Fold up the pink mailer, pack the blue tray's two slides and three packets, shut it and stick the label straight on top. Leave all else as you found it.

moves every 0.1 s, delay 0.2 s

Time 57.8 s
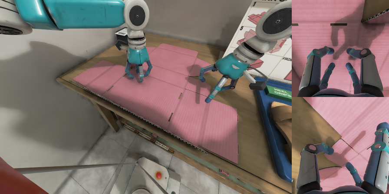C551 R565571322479597512415476548043t500471611i596500609m500528611r404500608e602516248 L494575340499600500474500596046t500530623i529500623m500471623r470500623e426512316 E522551

L500499499
hold
L499499499
L499501500
L499504500
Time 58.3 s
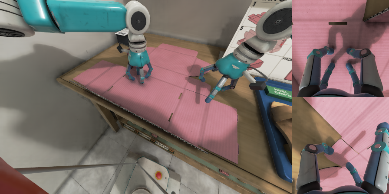C551 R565571322479597512415476548043t500471611i596500609m500528611r404500608e602516248 L495577340500600500474500596046t500530623i529500623m500471623r470500623e427513316 E522551

L500506499
L500507499
L500508499500499500500i500500501
Lr499500501
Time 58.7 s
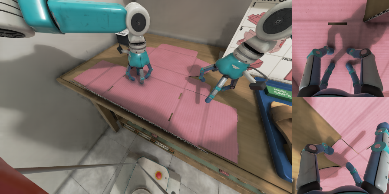C551 R565571322479597512415476548043t500471611i596500609m500528611r404500608e602516249 L495577340500600500474500596046t500530623i530500623m500471623r471500623e428513316 E522551

Lr500500501
Lt500497499i494500499m500506499r505500499
Lt500493498i489500497m500511497r510500497
L499511499t500493498r511500497
L499512499r509500498
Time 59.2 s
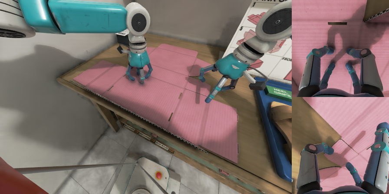C551 R565571322479597512415476548043t500471611i596500609m500528611r404500608e602516249 L495577340500600500473500596043t500528622i530500622m500472622r472500622e428513316 E522551

L499513497t500500501i497500501m500500501r501500501
L500513496t500502502i502500502m500496502r496500502
Lt500503502i504500502m500495502r494500502
Li505500503m500494503r493500503
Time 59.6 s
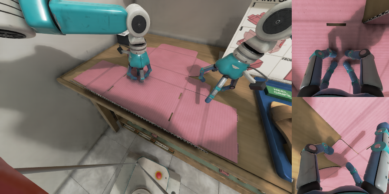C551 R565571322479597512415476548043t500471611i596500609m500528611r404500608e602516249 L495578341500600502473498596030t500523620i521500620m500480619r481500620e428514316 E522551

Lt500504503i506500503m500493503
Lm500492503r492500503
R500501500 L500514496t500505503i507500503
R501510499 L500515496r492500503
R502518499 Lm500492503r492500503
R502514500
R501505500 Li508500503
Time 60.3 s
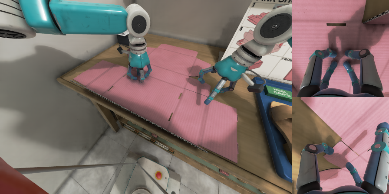C551 R565574321479597512415476548043t500471611i596500609m500528611r404500608e602517248 L495578341500600502472498596030t500524620i521500620m500480620r480500620e428514316 E522551

hold
Lr491500503
R500500501
hold
R500500502
R500501503
hold
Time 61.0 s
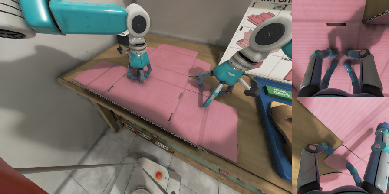C551 R565577321479597512415476548043t500471611i596500609m500528611r404500608e601518248 L495578341500600502472498596030t500523620i521500620m500480620r480500620e428514316 E522551

hold
Lm500491503
R501501501
R501504501
R500506501
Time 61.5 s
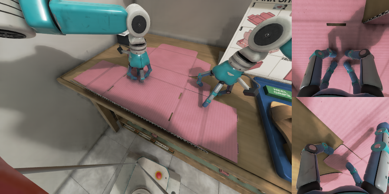C551 R565577322479597512415476548043t500471611i596500609m500528611r404500608e601518248 L495578341500600502472498596031t500523620i521500620m500480619r479500620e428514316 E522551

R500506501
R500506501
R500506501
R500500501t500500501
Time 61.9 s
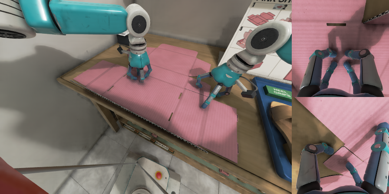C551 R565580322479597512415476548043t500471611i596500609m500528611r404500608e600518248 L495578341500600502472498596031t500523620i521500620m500479619r479500620e428514316 E522551

L500516496
hold
Rt500500501
hold
hold
